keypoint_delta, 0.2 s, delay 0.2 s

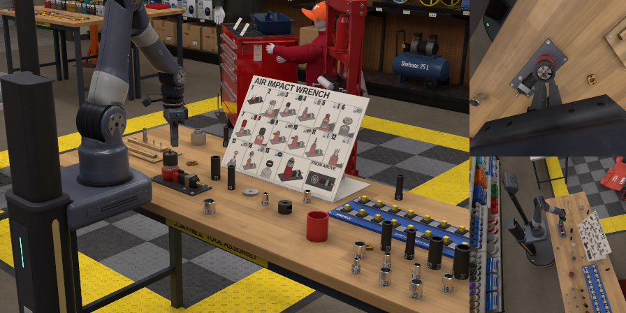R -196 700 2166, 0 100 0, -29 0 96, 8. Base. Camera 833, 0 33 95, 100 0 0

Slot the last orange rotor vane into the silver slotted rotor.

R467484549497500490499500509
